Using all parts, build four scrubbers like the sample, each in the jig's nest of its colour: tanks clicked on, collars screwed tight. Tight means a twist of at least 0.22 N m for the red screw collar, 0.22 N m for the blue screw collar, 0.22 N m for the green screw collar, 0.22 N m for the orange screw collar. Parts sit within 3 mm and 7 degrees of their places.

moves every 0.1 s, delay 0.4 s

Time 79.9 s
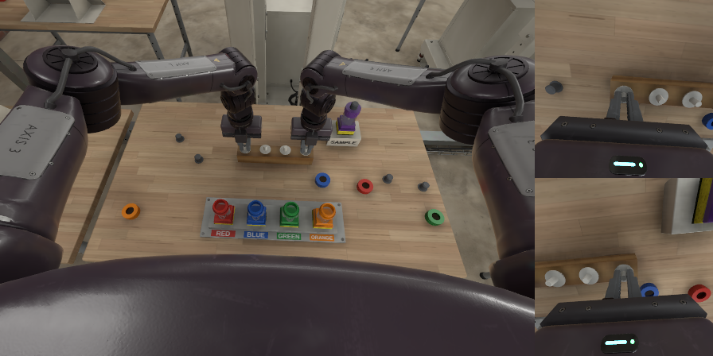C563 R527659359500600500600500496011e568556306 L478658360500600500600500495010e431557311 E502562

R500461496 L500461496
R502462489 L501461490e495474500
R503467480e515478495 L503467481e496469499
R506476468e521478492 L506476468e491474497
R508485456e527486488 L508485455e486485496
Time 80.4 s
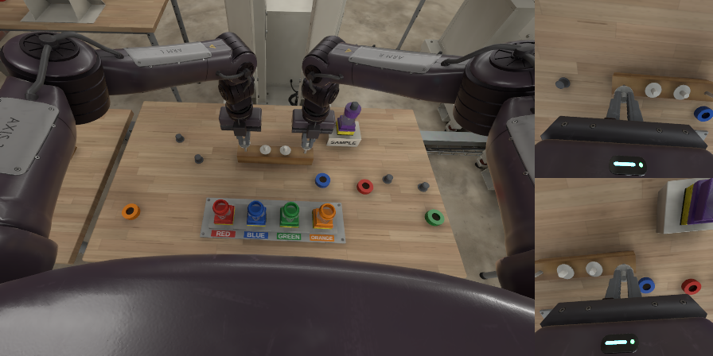C563 R527647358500600501600500496011e572549305 L478646360500600501600500495010e428550311 E502562

R508490449e528488486 L509490449e486491496
R508491446e526486485 L510492447e493488497
R509492446e525489484 L510492446e497489498
R509493447e523495484 L510493446e498495499
R508495450 L510494450e502497500
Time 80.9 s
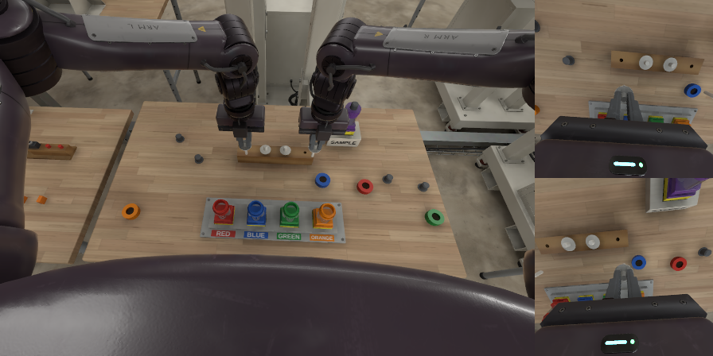C563 R530635340500600501600500496011e586538299 L481634342500600501600500495010e420538309 E502562

R506496455 L508496456e506489500
R505499463 L506499464e509489500
R504501472 L505501471
R502501481 L503501480
R501501488500500500500 L501501488
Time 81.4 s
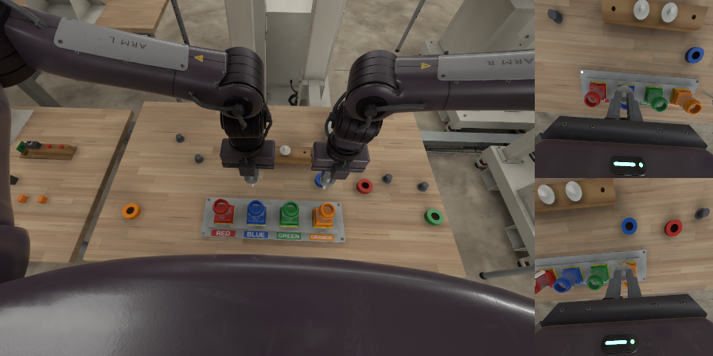C563 R534632313500600501600500496011e599535291 L487631315500600501600500496010e420533309 E502562

R500501494 L500501495
hold
hold
hold
hold
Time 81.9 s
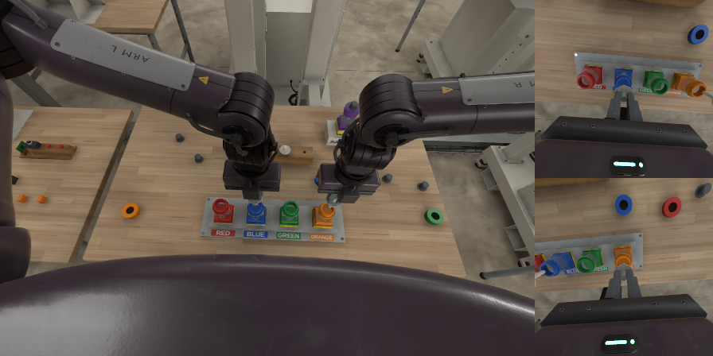C563 R536632304500600500600500496011e602536288 L488632306500600500600500496010e422532309 E502562

hold
R498499499
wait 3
R499507498 L498506498
R499515498 L497514497
R499520499 L498521497
R500523499 L499524499
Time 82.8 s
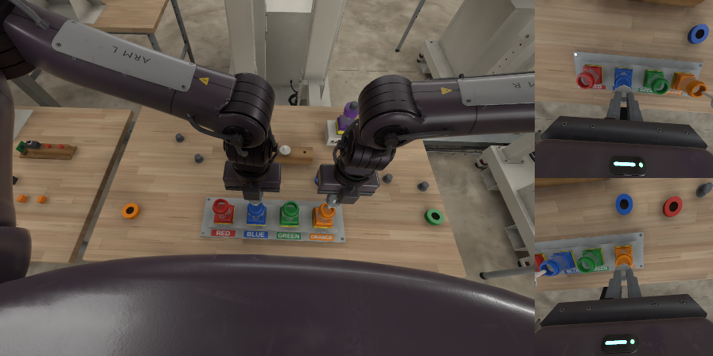C563 R536632304500600500600500496011e602536289 L488632306500600500600500495010e422532309 E502562

R500520499 L499520499
R499514499 L499514498
R499508498 L499509498
R499504498 L499505498
L500502499
